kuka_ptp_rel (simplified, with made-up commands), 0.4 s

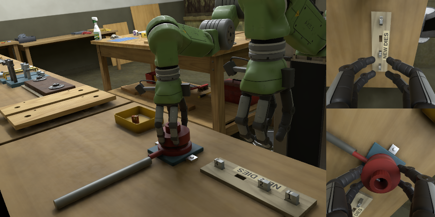R joints -23 9 41 55 132 132 -65, 526 -12 58, 0 0 -100, -78 -63 0, 70, tips 19 -43 146, 18 43 147, -18 43 147, -18 -43 146. L joints 8 -6 56 68 105 165 101, 497 256 129, 0 0 -100, -100 -7 0, 23, tips 18 19 146, 18 -20 146, -18 -19 147, -18 19 147. Torso joints 792. Base. Camera 927 588 389, -50 -80 -34, -82 56 -10

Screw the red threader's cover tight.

R: PTP_REL {A1 0.06, A2 2.54, A3 -6.43, A4 5.49, A5 -1.78, A6 2.77, A7 44.63}
R: GRIP(55.4)
L: GRIP(22.9)
